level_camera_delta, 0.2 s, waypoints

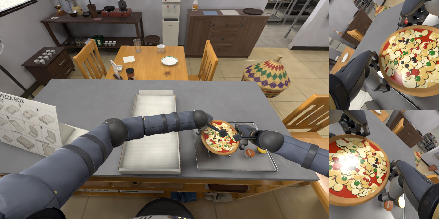R 364 616 314, 0 100 0, 10 0 99, 29, tips 13 16 107, 16 78 107, 6 44 74, -10 40 66, -21 39 59. L 206 616 376, 0 100 0, -61 0 -79, 28, tips 12 -17 106, 16 -77 107, 6 -44 74, -10 -40 65, -21 -39 59. Base. Camera 679, 0 77 64, 100 0 0

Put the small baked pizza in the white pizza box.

R497497500500500501499t505500500i499500501m499500500r500500500l501500500 L504496498500500500495t504498500i500502499m500500497r500500497l501500497 B500500500
